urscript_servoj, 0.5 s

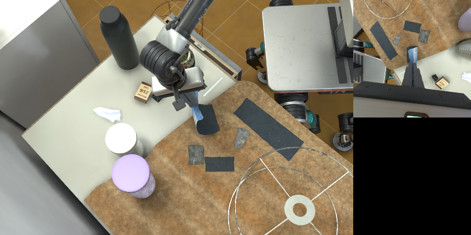R joints -7 70 52 57 139 -81 -47, 534 312 160, -23 -2 -97, 97 9 -23, 2. Torso joints 231. Camera 493 739 1209, 8 -34 -94, -100 0 -9
servoj([-0.1213, 1.2235, 0.9019, 1.0009, 2.4237, -1.4184, -0.8117])
rq_move(250)
set_torso([0.231])

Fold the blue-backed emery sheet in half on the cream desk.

servoj([-0.0632, 1.1343, 0.8450, 1.3752, 2.2883, -1.0661, -0.6055])
rq_move(246)
